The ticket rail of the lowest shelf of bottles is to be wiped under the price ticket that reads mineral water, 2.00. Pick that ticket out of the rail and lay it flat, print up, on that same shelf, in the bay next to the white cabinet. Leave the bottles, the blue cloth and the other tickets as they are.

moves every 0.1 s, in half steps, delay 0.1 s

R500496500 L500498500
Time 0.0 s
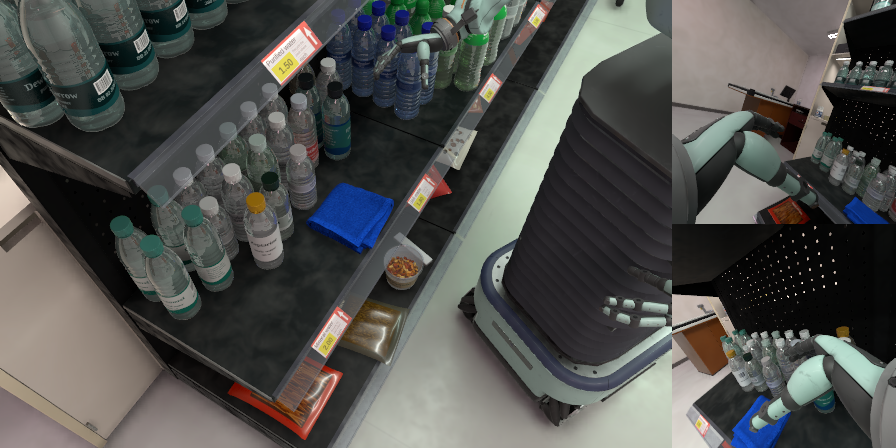C554 R526675466467544417406496535081t513490603i518589604m503590605e613612520 L596671345425529559566530569080t513510603i518411604m503411605e709635337

Re491492505
R501498498e473480514
R501498498e455470520
Re441464522
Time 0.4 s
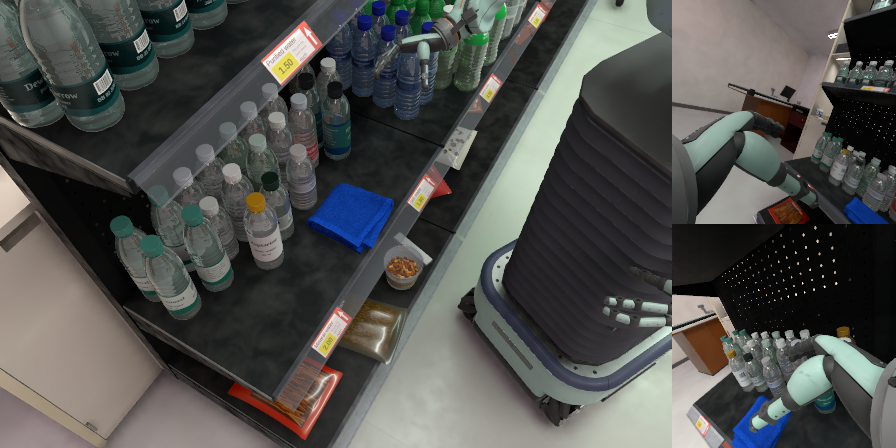C554 R526675466467544417406496535081t513490603i518589604m503590605e610610521 L596671345425529559566530569080t513510603i518411604m503411605e709635337

Re430458520 L501496498
Re422458514
Re417458508
Re415460501
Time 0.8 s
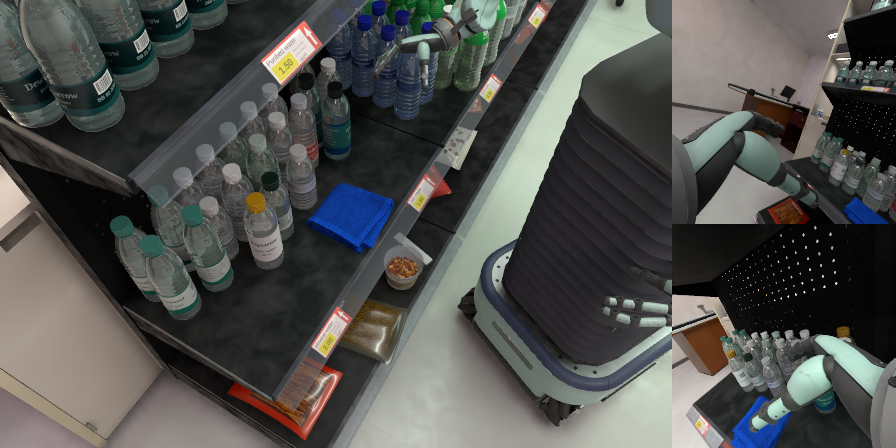C554 R526675466467544417406496535081t513490603i518589604m503590605e595602525 L596670345425529559566530569080t513510603i518411604m503411605e709635337

Re415466493
Re420472487
R501496496e434478486
R503496484504500501500e465492490
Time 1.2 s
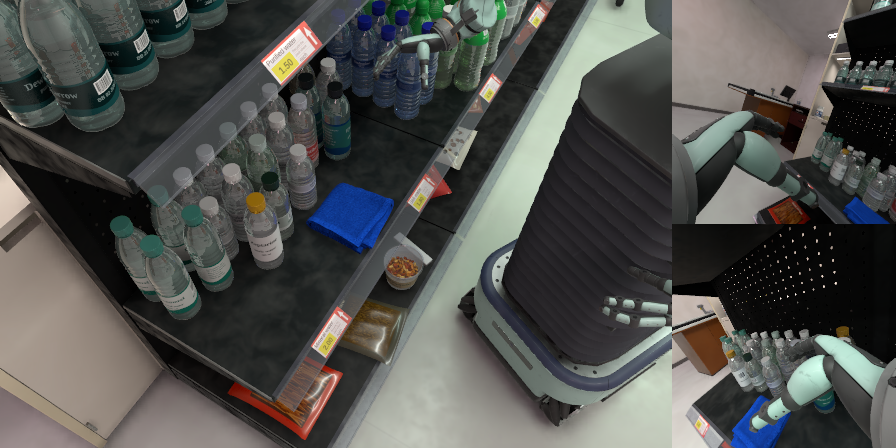C554 R526675466467544417406496535081t513490603i518589604m503590605e577594524 L596671345425529559566529569080t513510603i518411604m503411605e709635337

R502498501500500500500
hold
R503498500
hold
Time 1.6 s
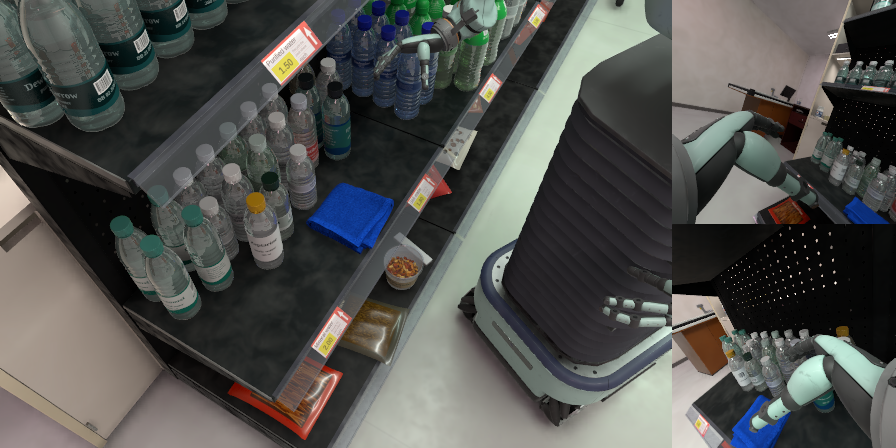C554 R526675466467545417406497535081t513490603i518589604m503590605e575594524 L596671345425529559566529569080t513510603i518411604m503411605e709635337

hold
R501496498
R502498494500498500500
R506502477498492499500
R513508449496482499500e507528495
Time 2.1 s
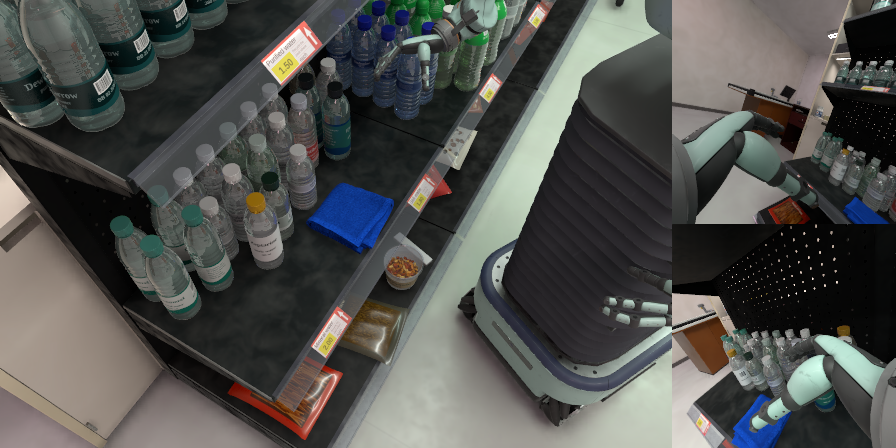C554 R526676465468544416406497534081t513490603i518589604m503590605e575594524 L596671345425529559566530569080t513510603i518411604m503411605e709635337

R521516422494472498500e516546493
R529522400494462498500e518560487
R534528381498454499500e518574478
R536534370504452501500e518584468
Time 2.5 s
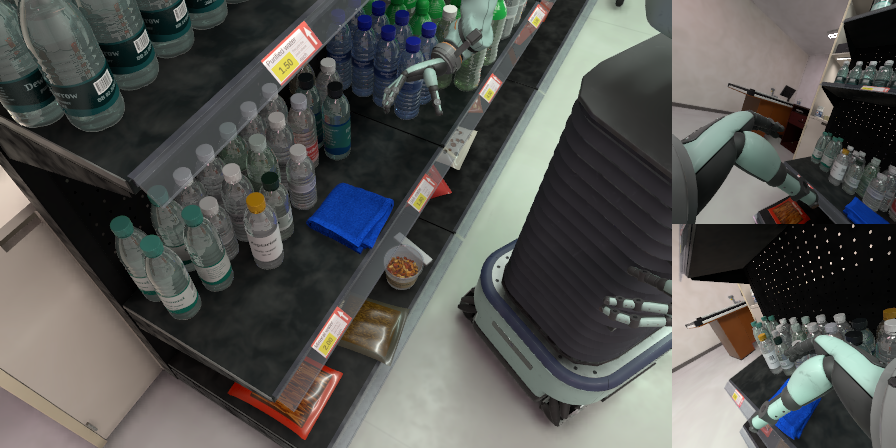C554 R532680446489541409401499511081t513490603i518589604m503590605e578604522 L596671345425529559566530569080t513510603i518411604m503411605e709635337

R535542364513452503500e516594454
R526548362525454507500e515600440
R511554368534462512500e513602423
R491552374541474515500
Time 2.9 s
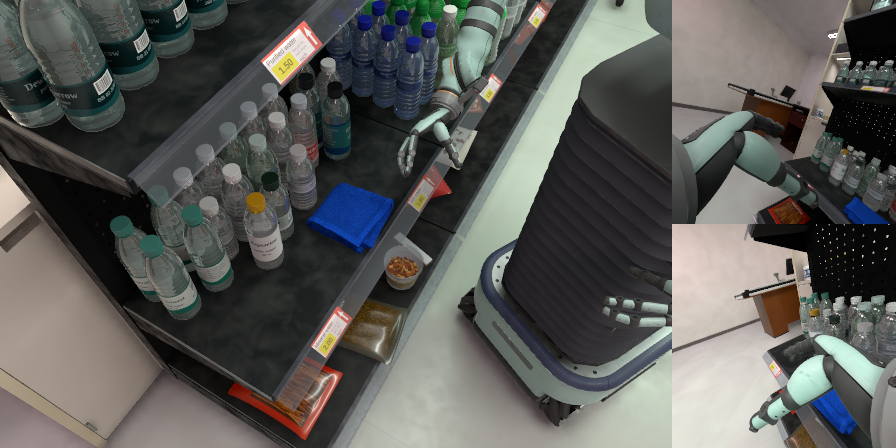C554 R539691417518552417403496477081t513490603i518589604m503590605e582624512 L596671345425529559566529569080t513510603i518411604m503411605e709635337

R469544385547490518500e506590397
R453532398549502519500e505580389
R438514414549514522500e504566383
R434496429546524522500e506552381
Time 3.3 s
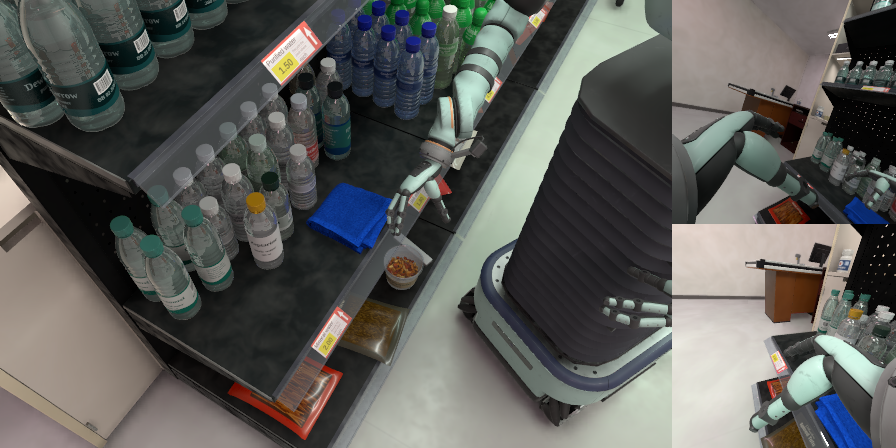C554 R531701393513579440405493470081t513490603i518589604m503590605e583644490 L596671345425529559566529569080t513510603i518411604m503411605e709635337

R436480446541530520500e506540387
R443468459535532518500e507528395
R457464471529532518500e507518408
R468462479523528516500e506510425
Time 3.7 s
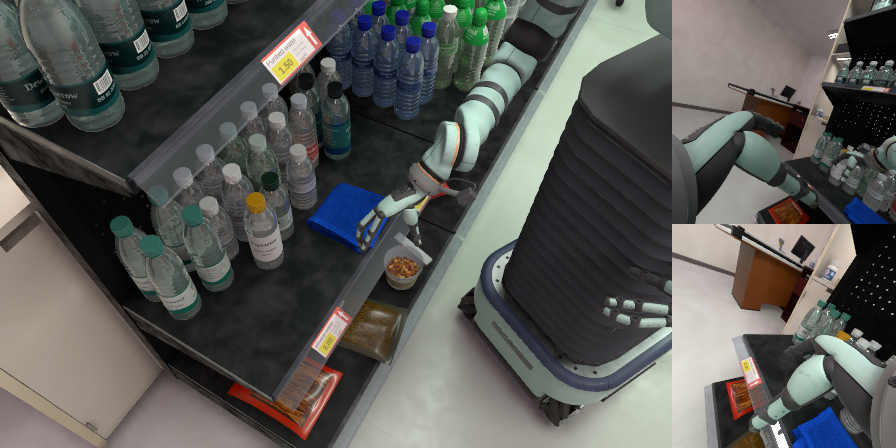C554 R516698383491593465402486488081t513490603i518589604m503590605e584653466 L596671345425529559566529569080t513510603i518411604m503411605e709635337

R479468488517522511500e504506444
R488478496509514508500
R496488499503506503500
hold
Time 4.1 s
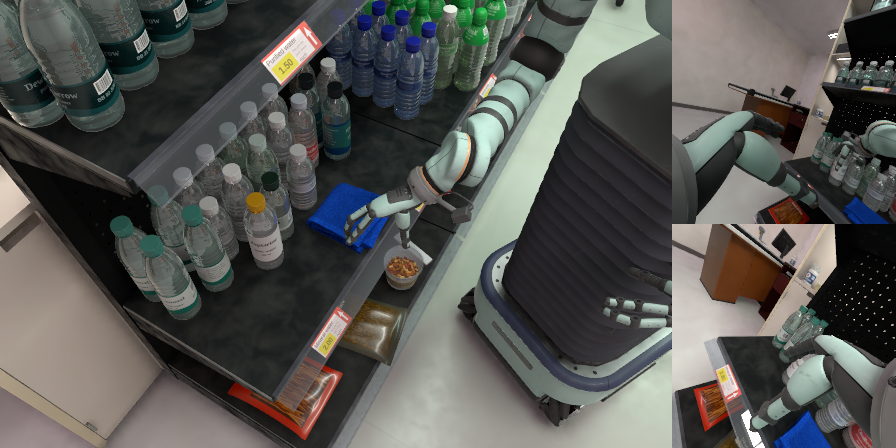C554 R512692381480595477402480500081t513490603i518589604m503590605e585654454 L596671345425529559566529569080t513510603i518411604m503411605e709635337

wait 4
R500496503
hold
hold
hold
R502504501e491504505 L502502501
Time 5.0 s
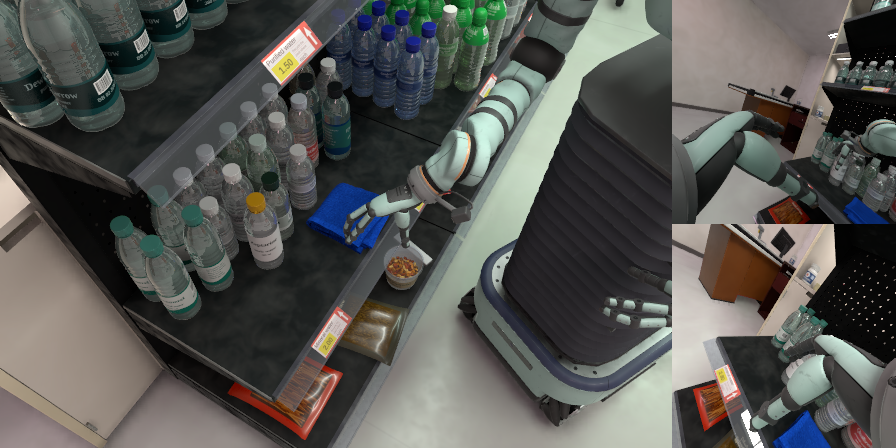C554 R512692381481595477402480501081t513490603i518589604m503590605e585655453 L596671345425529559566529569080t513510603i518411604m503411605e709635337

R503516503e476514514 L502514501e499512492
R503530503e467528519 L500528503501500498500e496524486
R502542501501500498500e473542514 L500540503e496534486
R500550500e486550504 L502550501e494540488
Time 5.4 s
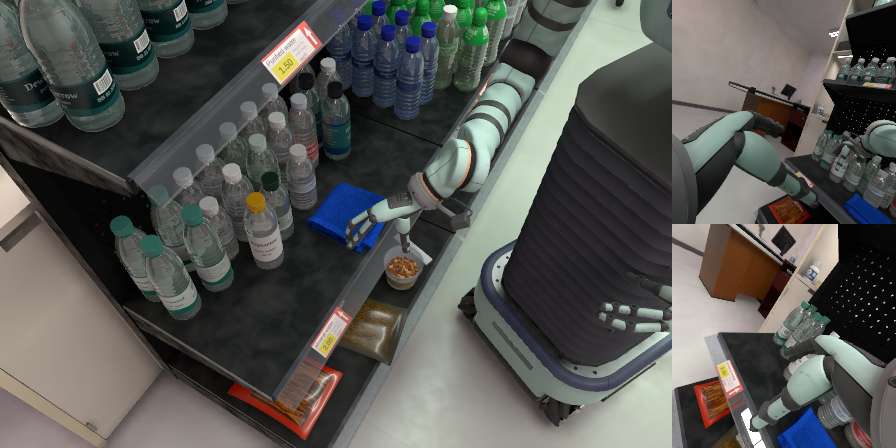C554 R512698381481595477402480501081t513490603i518589604m503590605e581657456 L596676345425529559566528569080t513510603i518411604m503411605e709637335

R502552501e496552502 L502550501e493540489
R502544501e499552502 L502542501500500500500e495538491
R502538501e497552500 L502538501e498536490
R500536503e498552499 L502538501e498536490
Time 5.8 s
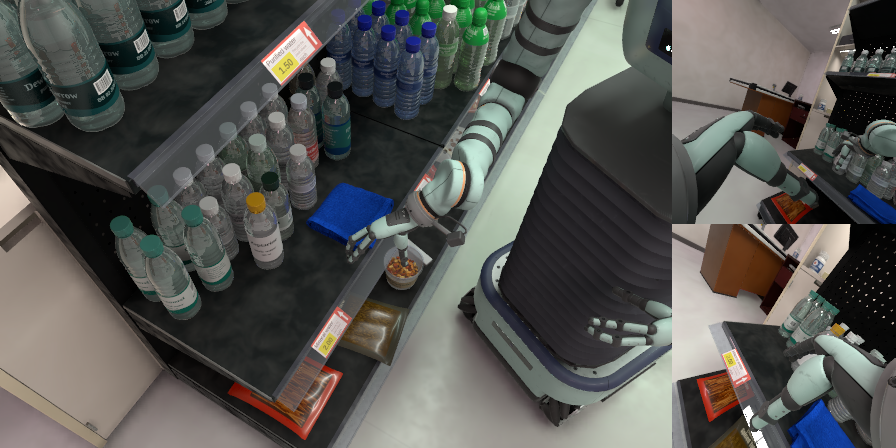C554 R512709381482596478402481500081t513490603i518589604m503590605e579669457 L596687345425530560566528569080t513510603i518411604m503411605e707646333

R500532503e498552499 L502534501e498536490
R502536501e498554499 L502536501e496536492
R500538500500500500500e497554497 L502536501e496538492
R500536500e497554497 L500536500e495538491
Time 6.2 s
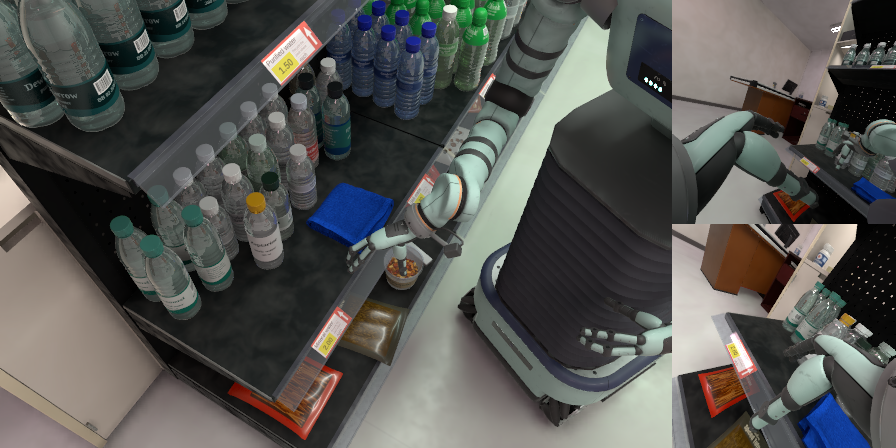C554 R512718382482596478402481501081t513490603i518589604m503590605e579680457 L596696345425530560567528569080t513510603i518411604m503411605e707654331

R500534500e498554499 L499534502e496536489
R500532500e498554499 L500534503e496536489
R500530500e497554497 L502532501e496534489
R498522499499500502500e497554497 L500526500499500502500e497532487
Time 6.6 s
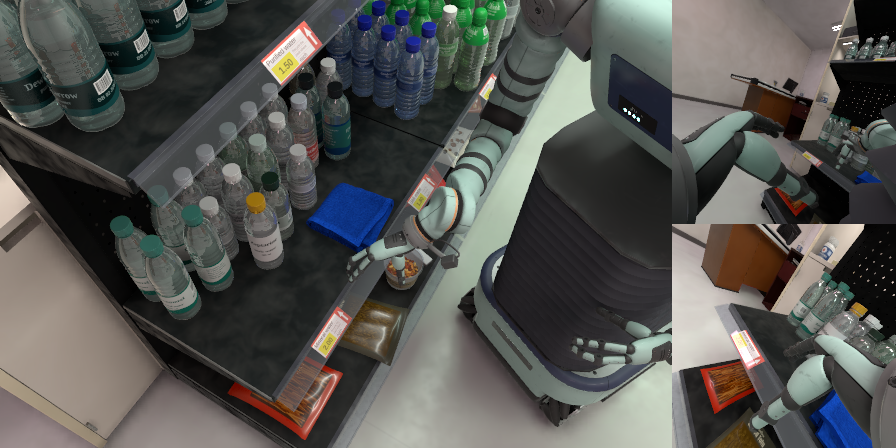C554 R512726381482596478402482500081t513490603i518589604m503590605e579692457 L596704345425530560566528569080t513510603i518411604m503411605e706662329

R497510500e498544496 L500512500e497524487
R499498502500500503500e497522497 L500500500499500502500e498510490
hold
R503496500499500502500
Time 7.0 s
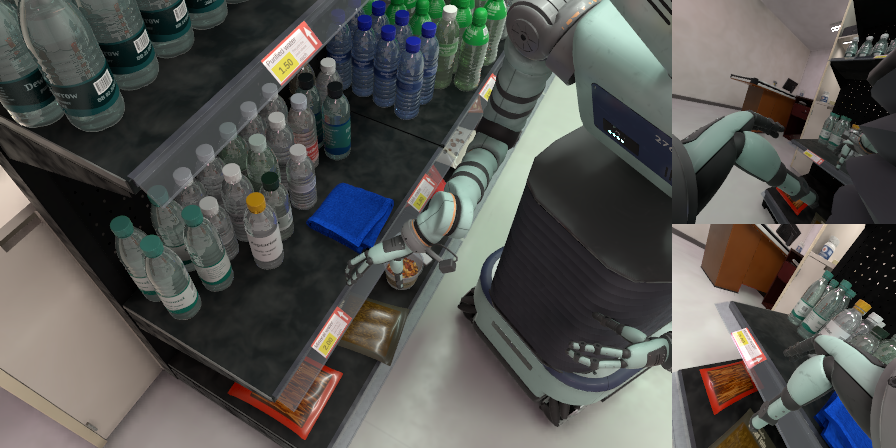C554 R511728381480595478402480500081t513490603i518589604m503590605e578701457 L596707345425530559566529569080t513510603i518411604m503411605e706666327

hold
hold
R499506494503504500500
R500510484506508502500e489504473
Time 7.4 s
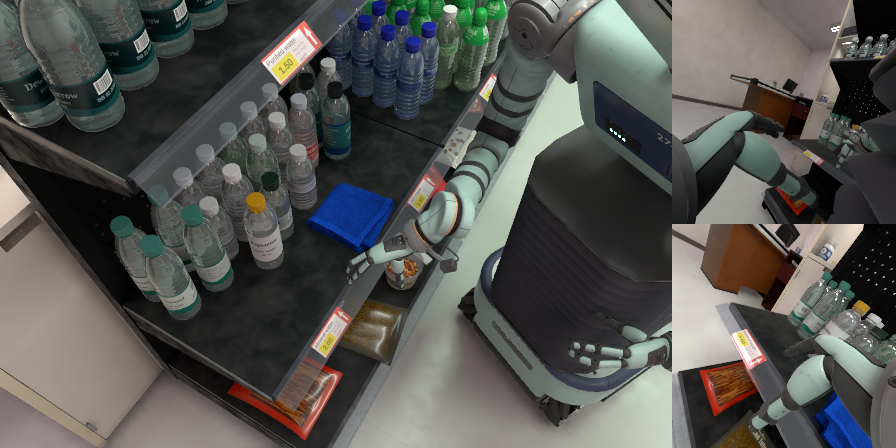C554 R512729381480595478402480502081t513490603i518589604m503590605e578701456 L596707345425530559566529569080t513510603i518411604m503411605e706666327

R500518464511516506500e475506452
R500526449514522508500e469506427
R500528443517524508500e469502414
R498526445517524508500e477498410
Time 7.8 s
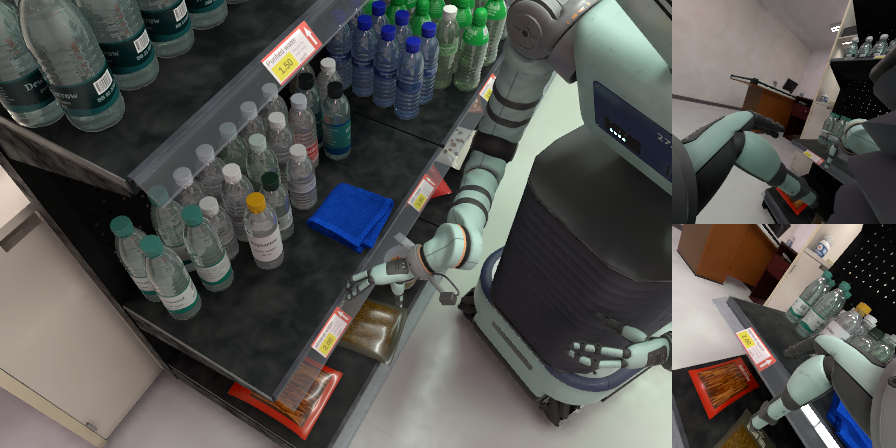C554 R511733372473596489404475512081t513490603i518589604m503590605e574702447 L596707345425530559566529569080t513510603i518411604m503411605e706666327

R500518459512518507500
R502510476507510503500
hold
R500500500
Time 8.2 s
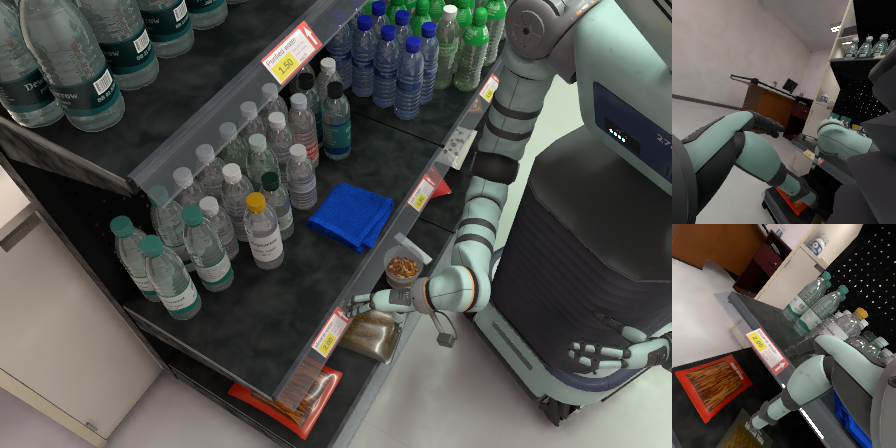C554 R511737365469595500407469521081t513490603i518589604m503590605e572701431 L596707345425530559566529569080t513510603i518411604m503411605e706666327

R500500503500500500500
hold
Ri501507497m500510498
Ri501509496m500512497
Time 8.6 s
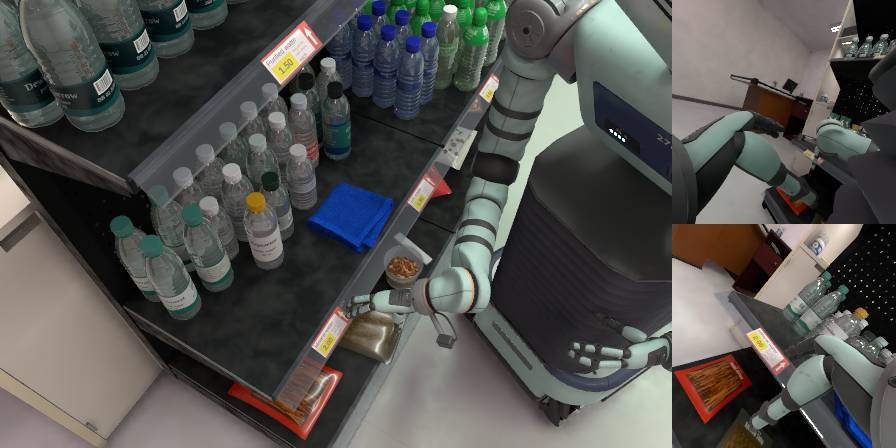C554 R511737365469595501407469521081t513490603i518590604m503592605e572701431 L596707345425530559566529569080t513510603i518411604m503411605e706666327

Ri501509496m500511497
R500496500i501506497m500507498
hold
R502498501i500502499
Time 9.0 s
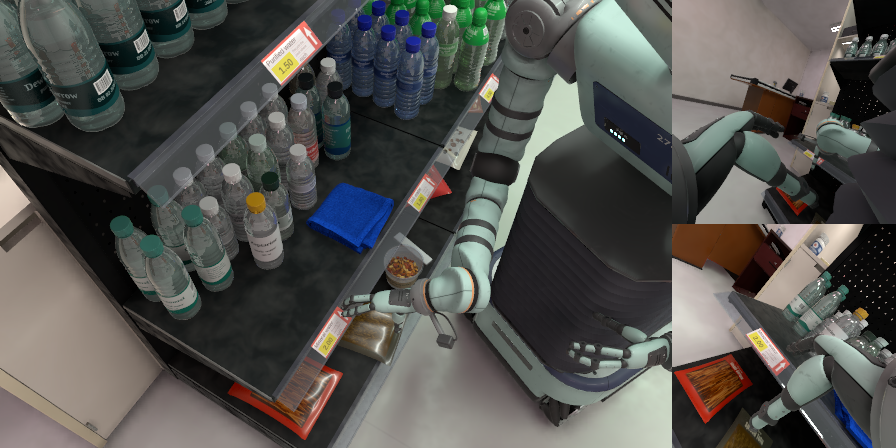C554 R511737365469595501407469521081t513490603i519598600m503603602e572701431 L596707345425530559566529569080t513510603i518411604m503411605e706666327

hold
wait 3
R497502500500502500500
R493508502500506500500
R487520503502510501500
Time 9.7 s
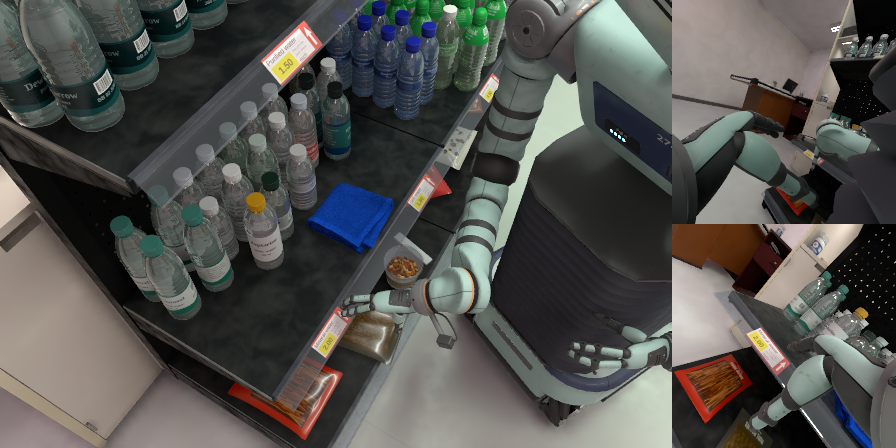C554 R510738365469595501407469521081t513489603i519600599m503604602e572701430 L596707345425530559566529569080t513510603i518411604m503411605e706666327

R483526502502512501500
R486520502499510502500
R492512501499506502500
R497504500
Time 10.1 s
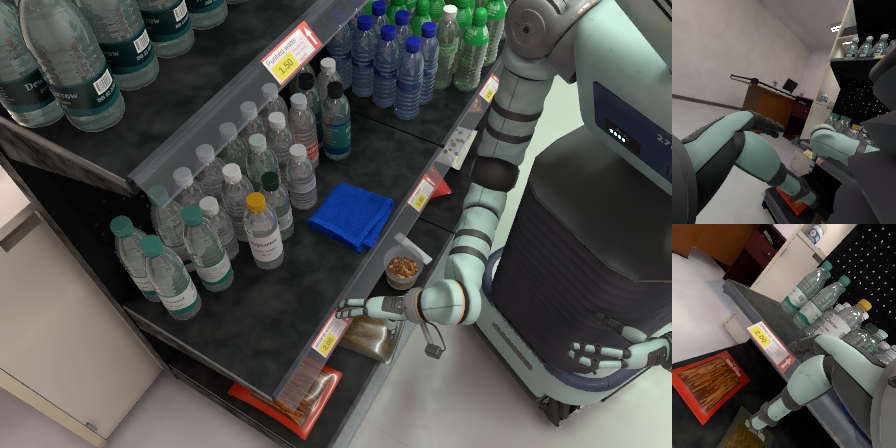C554 R507743365468595504409468528081t513489603i519600599m503604602e571700426 L596707345425530559566529569080t513510603i518411604m503411605e706666327

hold
hold
R497500503503500500500
R497504503506502499500
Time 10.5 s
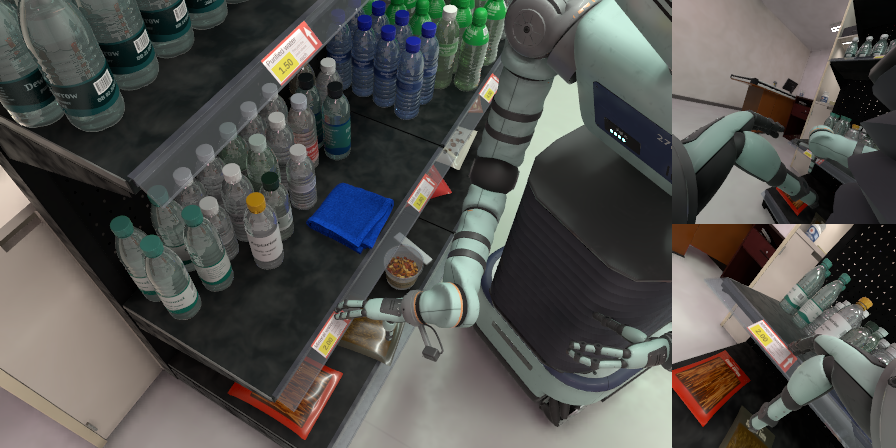C554 R507744365468595504410468529081t513489603i519600599m503604602e570700426 L596707345425530559566529569080t513510603i518411604m503411605e706666327

R497504503504502498500
R497502503504500498500
R499500502
hold
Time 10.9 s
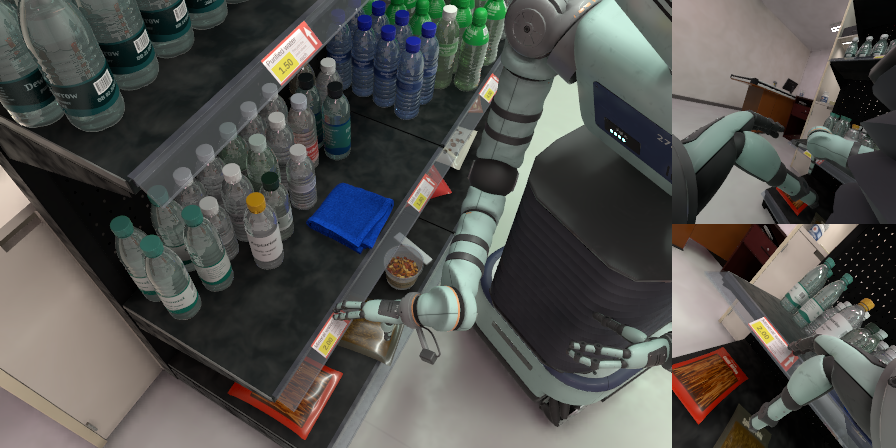C554 R506745365469595508410468528081t513489603i519600599m503604602e570700424 L596707345425530559566529569080t513510603i518411604m503411605e706666327

Rm500499501
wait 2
R499500502501502498500m501498501
R499500502504502498500
R496498505508498496500
R493498505516496493500
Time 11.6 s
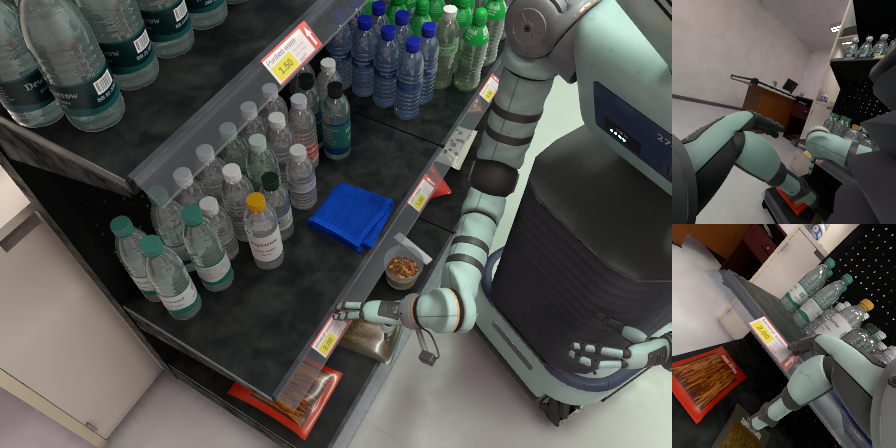C554 R506745365469595510410467529081t513489603i519600599m504604602e570700423 L596707345425530559566529569080t513510603i518411604m503411605e706666327

R489496507523492490500
R487494510526490490500m500502499
R484492513527486489500m500504498
R484490510529482490500e470494502
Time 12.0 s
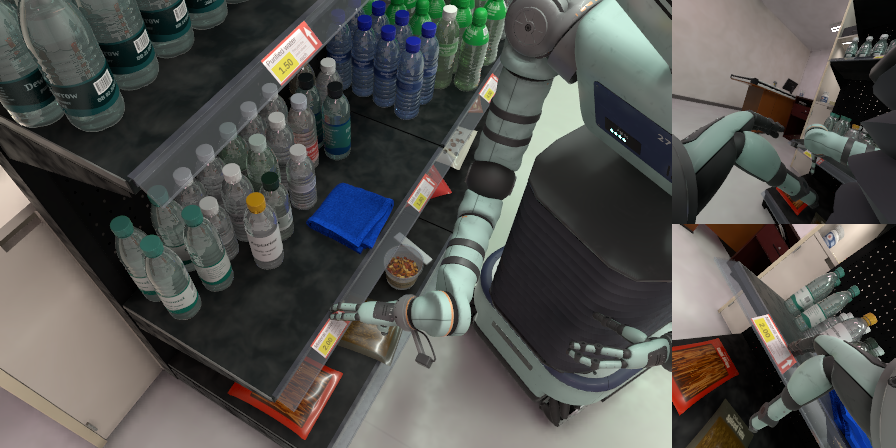C554 R504745367473593524407469519081t513489603i519600599m504602603e567699421 L596707345425530559566529569080t513510603i518411604m503411605e706666327

R484488510528482491500m500501500
R485488509526482493500
R489492507517488495500m500499501
hold
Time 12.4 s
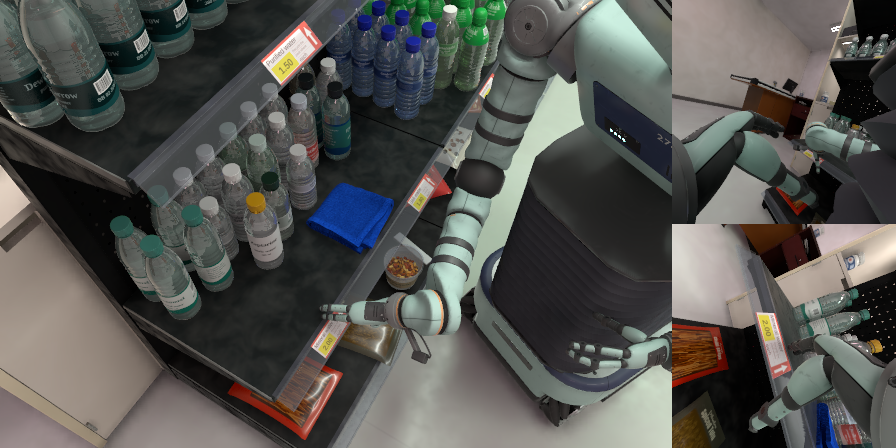C554 R501743370475588540404473500081t513489603i519600599m504605602e562698422 L596707345425530559566529569080t513510603i518411604m503411605e706666327

hold
R502496501
hold
R504496498495502503500
R508498496487506507500
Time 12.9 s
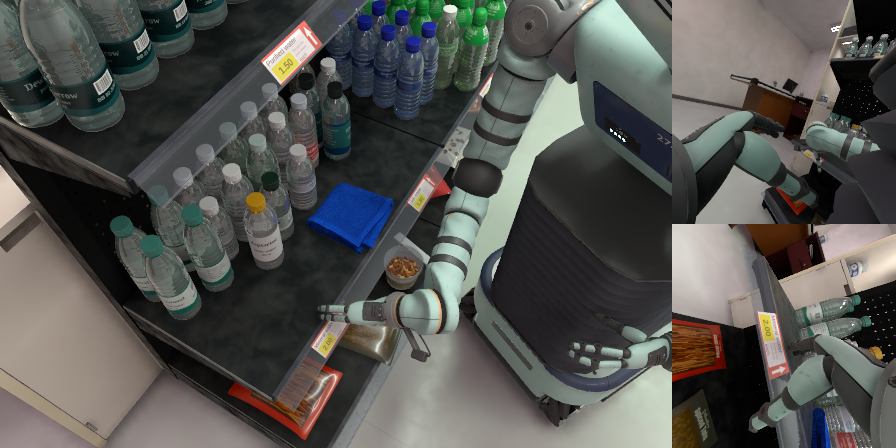C554 R500742370475588541404474498081t513489603i519600599m504604602e561698422 L596707345425530559566529569080t513510603i518411604m503411605e706666327

R515500494480508512500
R520500491473510517500
R522506492469512519500
R521512494472512519500
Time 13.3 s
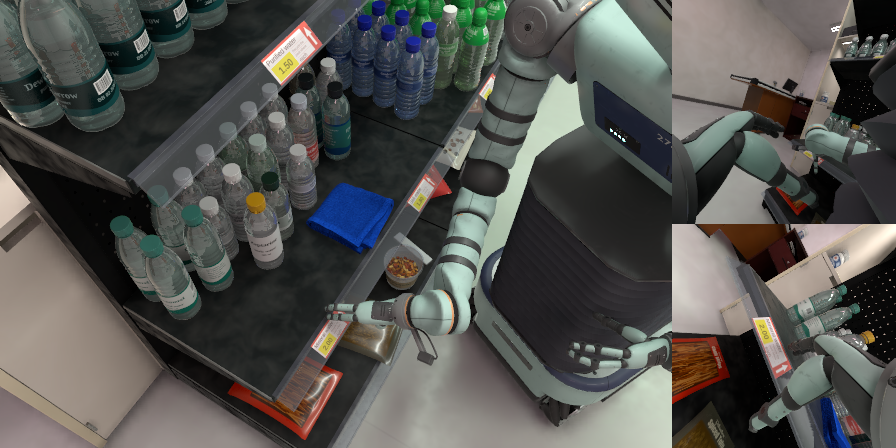C554 R504743367467591525408463511081t513489603i519600599m504604602e566699423 L596707345425530559566529569080t513510603i518411604m503411605e706666327

R515512497477510515500
R510510498484506510500
R504508501491504508500
R500506503495502506500
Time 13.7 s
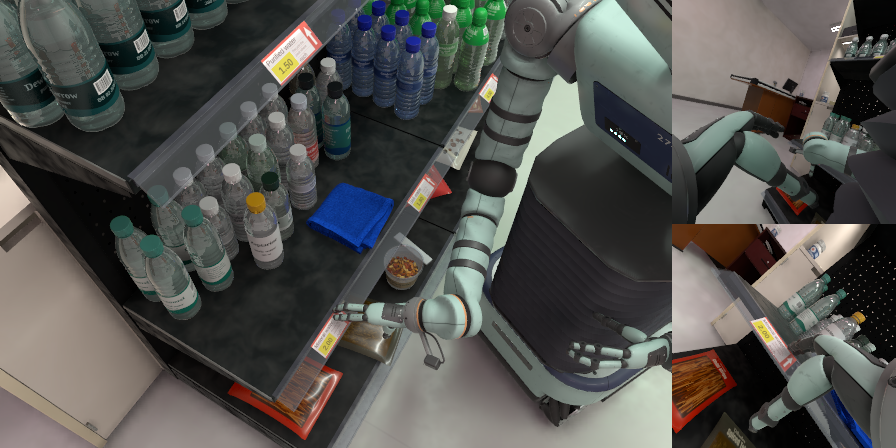C554 R506746366460590517412457521081t513489603i519600599m504604602e569699423 L596707345425530559566529569080t513510603i518411604m503411605e706666327

R499504502497500503500
R497502503499500502500
Rm499499500
hold
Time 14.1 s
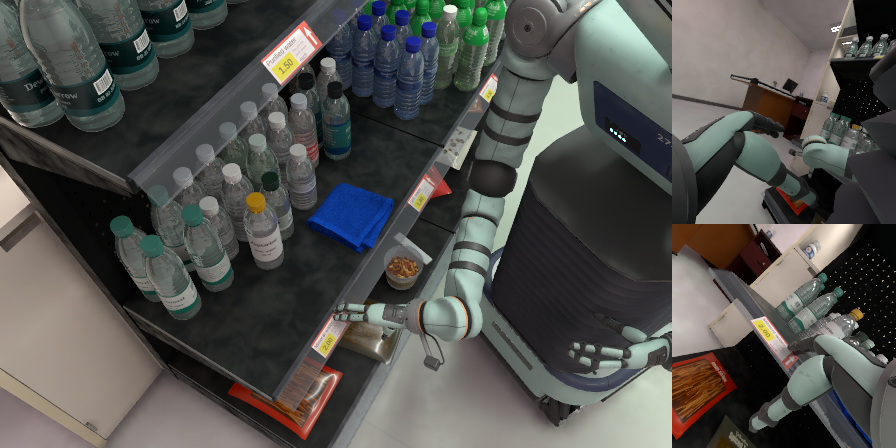C554 R506747366458589515413455522081t513489603i519600599m504604602e569699423 L596707345425530559566529569080t513510603i518411604m503411605e706666327

Rm499498499
hold
Rm499498500
R500496503501498498500m499499501
R499496504501496498500m499499502
R496494505501494498500m500497503
R495494506501494498500m500497503
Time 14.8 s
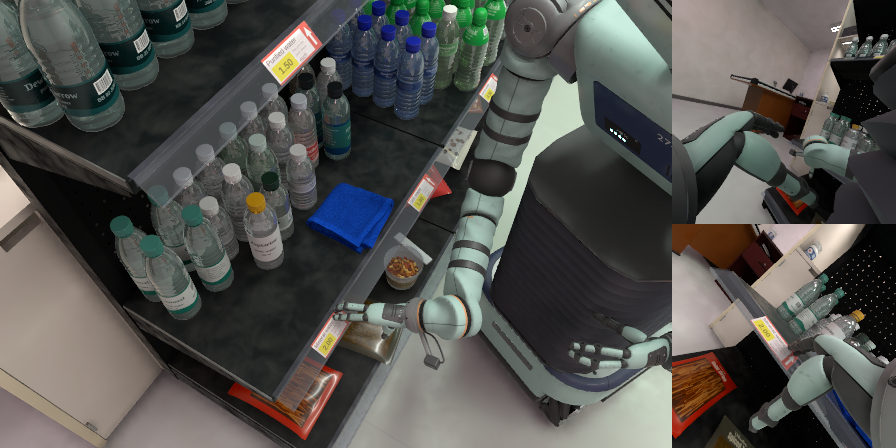C554 R506747367458590515413456520081t513489603i519600599m503603602e569700424 L596707345425530559566529569080t513510603i518411604m503411605e706666327

R496496505501496498500m501499502
Rm502502500
Rm502506498
Rm502508496
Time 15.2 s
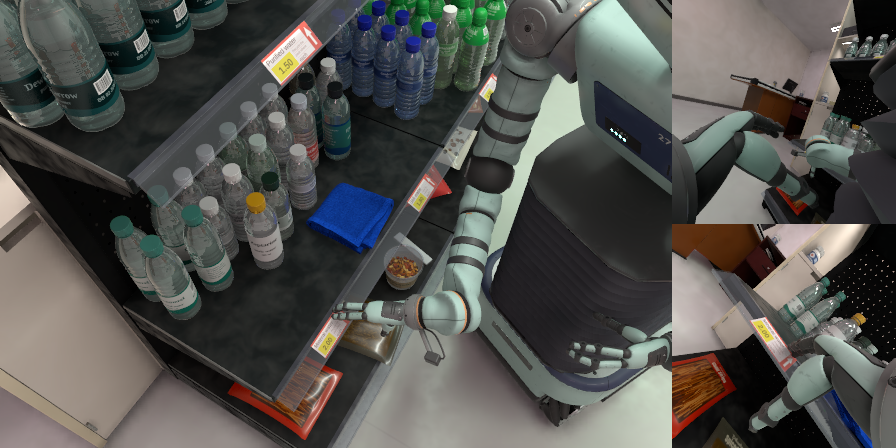C554 R505746367458589515412456517081t513489603i519600599m504602604e568700426 L596707345425530559566529569080t513510603i518411604m503411605e706666327

Rm501508495
R499496502m499502497
R497494503501498498500m499497500
R497494503m499495502
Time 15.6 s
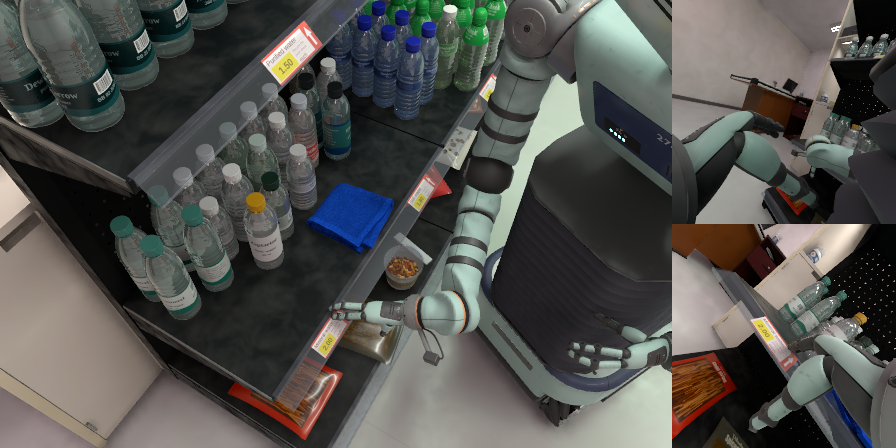C554 R505747367458590515412456517081t513489603i519600599m505609600e568700426 L596707345425530559566529569080t513510603i518411604m503411605e706666327

R497494503500498500500
hold
hold
hold
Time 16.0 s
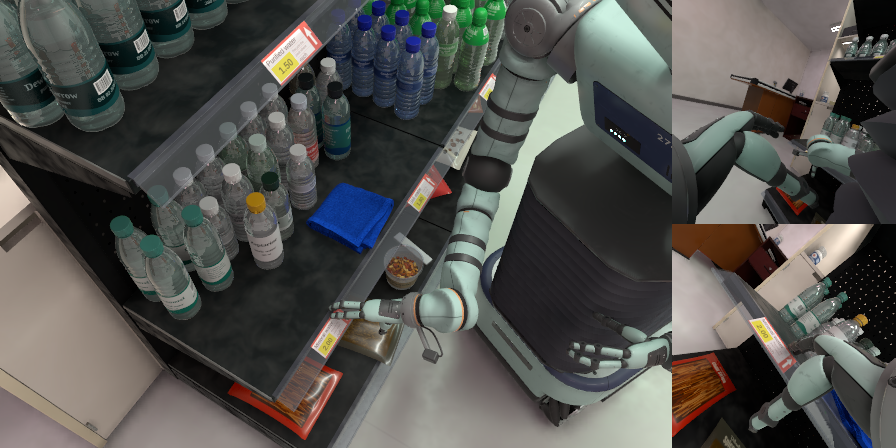C554 R504746368459590515411456516081t513489603i519600599m504604602e567700427 L596707345425530559566529569080t513510603i518411604m503411605e706666327

R506494499497500495500e495500503
R510490498493500489500
R513490497492500488500
R510492498493500489500
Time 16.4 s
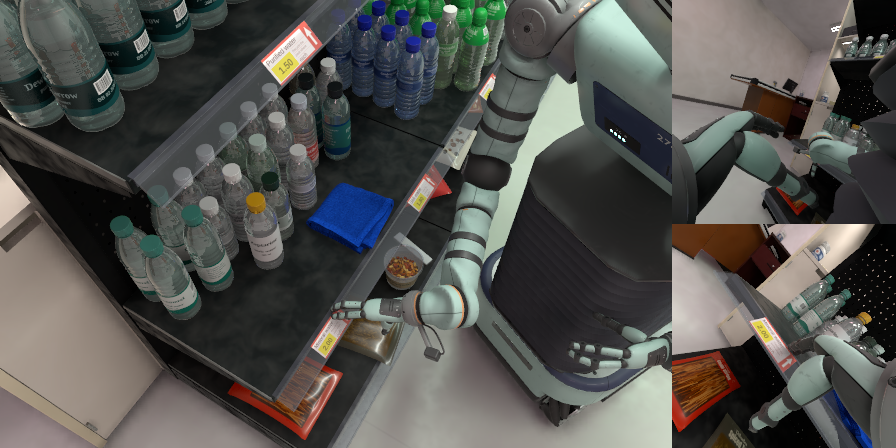C554 R506745367463592512409462517081t513489603i519600599m504604602e567700428 L596707345425530559566529569080t513510603i518411604m503411605e706666327

R504498501496500492500
R500504503
hold
R499502502m499499501
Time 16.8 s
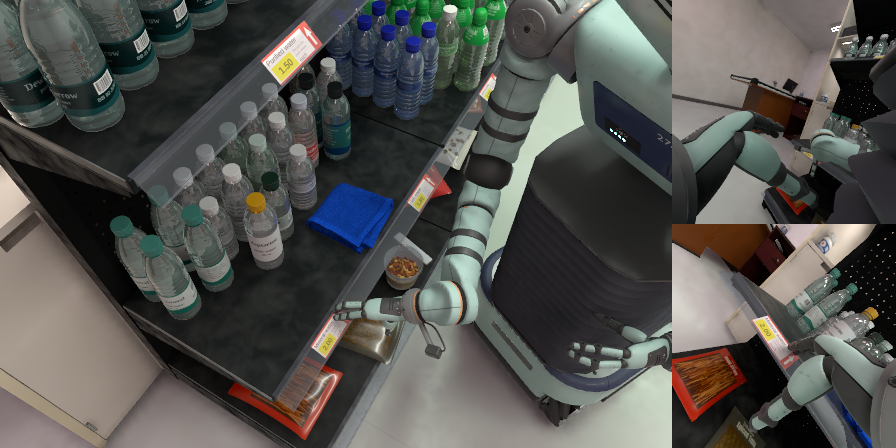C554 R507746367467594510408466518081t513489603i519600599m504605601e568700429 L596707345425530559566529569080t513510603i518411604m503411605e706666327

Rm499498502
Rm498497503
Rm498496503
Rm498495503
R497500503m499494502
R496500505m500495501
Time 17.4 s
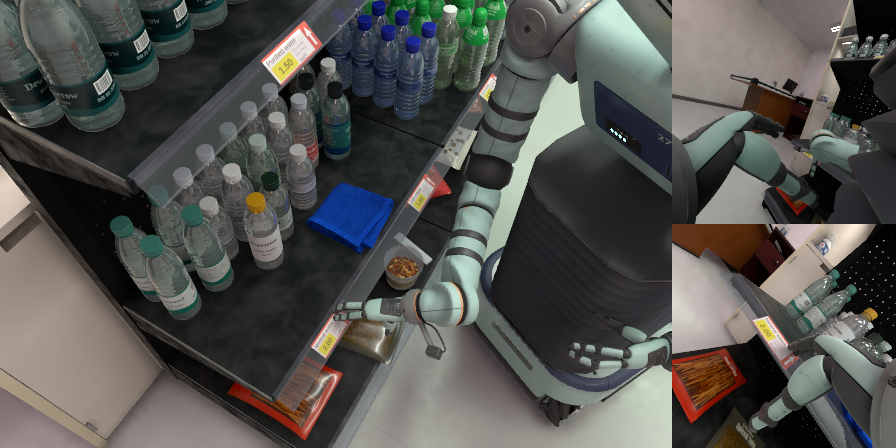C554 R507746367467594510408465517081t513489603i519600599m503605603e568700428 L596707345425530559566529569080t513510603i518411604m503411605e706666327

R493498505m500497499
R492496507m500498499
R491496505m500500499
Rm500503499
